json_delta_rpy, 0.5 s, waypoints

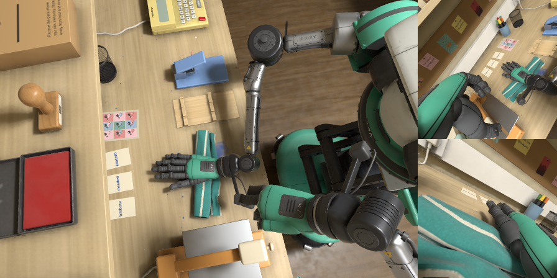R 657 15 720, 52 6 -85, 83 -24 50, 30, tips 56 104 75, 26 143 97, 5 154 102, -17 145 97, -40 123 85. L 480 160 1047, 0 0 -100, -91 42 0, 60, tips 15 -9 124, 24 -84 125, 6 -84 125, -10 -41 66, -21 -39 59. Base. Camera 613 224 1651, -5 -34 -94, -99 15 0

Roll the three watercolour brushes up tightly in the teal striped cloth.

{"right": {"position": {"x": -13.3, "y": 2.8, "z": -0.7}, "rotation": {"roll": 0.0, "pitch": -0.1, "yaw": 0.0}, "thumb": {"thumb_x": 0.0, "thumb_y": 0.0, "thumb_z": -1.0}, "index": {"index_x": -0.1, "index_y": 0.1, "index_z": -0.1}, "middle": {"middle_x": 0.1, "middle_y": 0.1, "middle_z": -0.1}, "ring": {"ring_x": -0.1, "ring_y": 0.1, "ring_z": -0.1}, "little": {"little_x": -0.4, "little_y": -0.5, "little_z": 0.4}}, "left": {"position": {"x": 0.2, "y": -0.2, "z": 0.0}, "grip": 0.63, "thumb": {"thumb_x": 0.1, "thumb_y": 0.3, "thumb_z": 0.0}, "index": {"index_x": 0.0, "index_y": -0.2, "index_z": 0.0}, "middle": {"middle_x": 0.0, "middle_y": -0.2, "middle_z": 0.0}, "ring": {"ring_x": 0.0, "ring_y": -0.1, "ring_z": 0.1}, "little": {"little_x": 0.2, "little_y": 0.0, "little_z": 0.1}}}
